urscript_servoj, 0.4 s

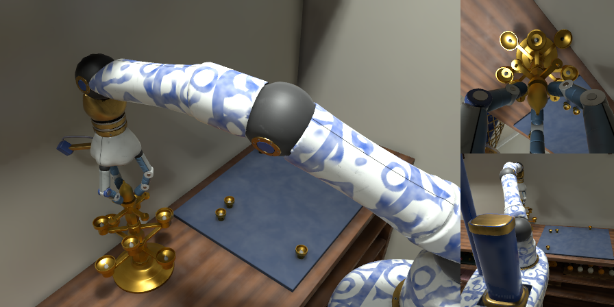R joints -31 52 -31 51 24 82 81, 638 184 242, 1 0 -100, 28 -96 1, 32, tips 0 -23 146, 21 12 146, -21 12 147. Torso joints 585. Base. Camera 58 525 802, 53 -60 -60, -77 -64 -3
servoj([-0.5330, 0.9152, -0.5345, 0.8829, 0.4160, 1.4243, 1.4108])
rq_move(198)
set_thumb([0.000, -0.023, 0.146])
set_index([0.021, 0.012, 0.146])
set_middle([-0.021, 0.012, 0.147])
set_torso([0.585])
set_base([0.000, 0.000, 0.0000])

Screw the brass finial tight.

servoj([-0.4614, 0.8910, -0.3534, 0.8795, 0.2686, 1.4073, 0.5364])
rq_move(195)
set_thumb([0.000, -0.025, 0.146])
set_index([0.021, 0.013, 0.146])
set_base([0.000, 0.000, 0.0001])
